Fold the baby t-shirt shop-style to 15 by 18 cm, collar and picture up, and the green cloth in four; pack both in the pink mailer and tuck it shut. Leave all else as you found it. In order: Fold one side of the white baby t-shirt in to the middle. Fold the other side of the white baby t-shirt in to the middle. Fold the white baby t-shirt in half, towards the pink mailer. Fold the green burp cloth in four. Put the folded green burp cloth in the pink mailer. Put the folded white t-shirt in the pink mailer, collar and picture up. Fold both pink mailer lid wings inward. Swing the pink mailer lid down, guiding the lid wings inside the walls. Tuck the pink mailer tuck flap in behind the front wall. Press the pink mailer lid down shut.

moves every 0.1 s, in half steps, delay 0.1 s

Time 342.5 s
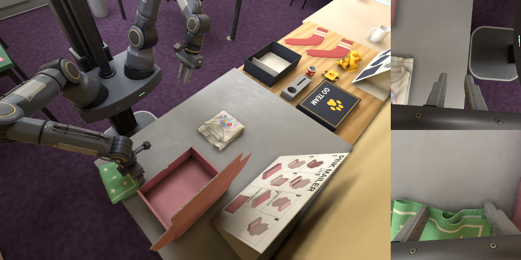C556 R442705331498600502572503431085e373613333 L491656419472593475432500574026e473564493

R499508499500504500506
R500508497500504500500
R500508497500504500505
R500508497500506500500
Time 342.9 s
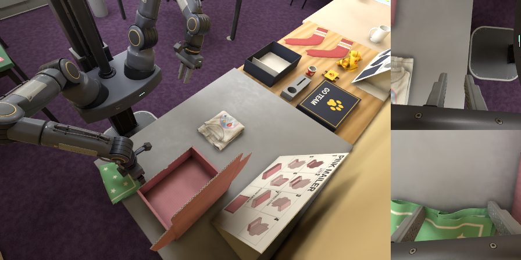C556 R442705330498600502570503429096e373613333 L491656419472593475432500574026e473564493

R497508497500506500505
R499508496
R500508497500504500500
R500508497500504500500
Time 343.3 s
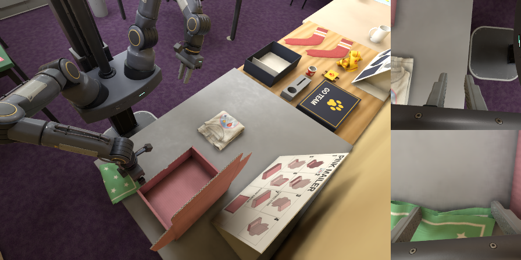C556 R443705330498600502568503427106e374613333 L491656419472593475432500574026e473564493

R500508497500504500500
hold
R499508499
hold
